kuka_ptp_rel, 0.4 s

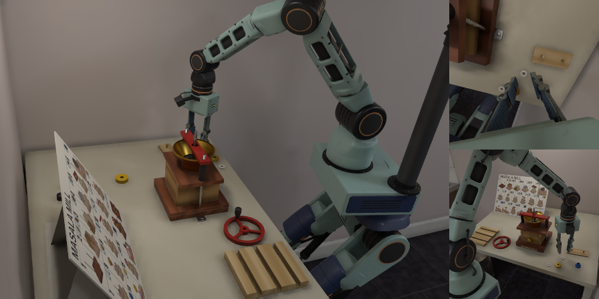R joints -8 35 -43 108 32 48 -96, 453 -196 68, 0 0 -100, 71 -70 0, 36. Torso joints 304. Camera 648 1057 783, -19 -85 -50, -98 16 11

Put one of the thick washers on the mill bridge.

PTP_REL {A1 2.30, A2 2.92, A3 3.11, A4 0.76, A5 2.51, A6 -3.74, A7 -1.83}
